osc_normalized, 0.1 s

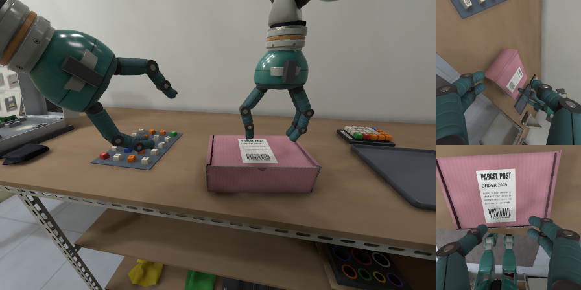R 512 -111 139, -2 -1 -100, -1 -100 1, 69, tips 0 -45 146, 12 42 147, -12 41 147. L 475 108 185, 57 -50 -65, 49 -44 76, 79, tips 0 49 145, 12 -47 146, -12 -48 147. Base. Head 0 28. Camera 199 0 275, 88 0 -47, 0 -100 0

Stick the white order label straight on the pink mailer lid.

[0.004, -0.076, 0.063, 0.000, 0.000, 0.000, -0.27, 0.000, 0.000, 0.000, 0.000, 0.000, 0.000, 0.000, 0.000, 0.000, 0.000, 0.000, 0.000, 0.000, 0.000, 0.000, -0.26, 0.000, 0.000, 0.000, 0.000, 0.000, 0.000, 0.000, 0.000, 0.000, 0.000, 0.000, 0.000, 0.000, 0.000]
